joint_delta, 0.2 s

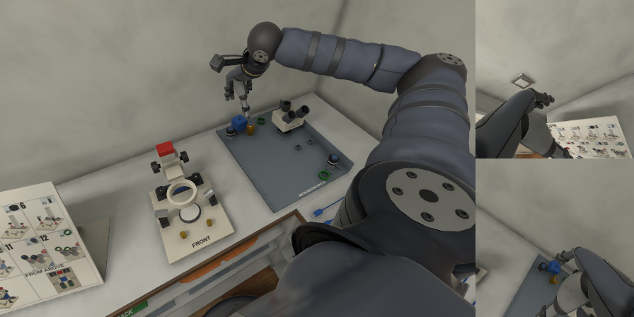R joints 84 78 -79 113 67 -73 50, 512 -391 254, -8 3 -100, 97 -22 -9, 96, tips 15 -10 124, 24 104 125, 6 104 125, -10 40 66, -21 39 60. L joints 103 47 -70 104 75 -96 54, 550 200 444, 0 0 -100, -100 0 0, 96, tips 15 12 123, 21 -106 124, 4 -106 125, -13 -107 122, -28 -104 102. Torso joints 736. Base. Head -40 50. Camera 109 -50 643, 49 -41 -77, -64 -76 0

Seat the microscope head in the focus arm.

R480542505442538543400500t500500500i500500500m500501500r500500500l500500500 B500500500 E500499
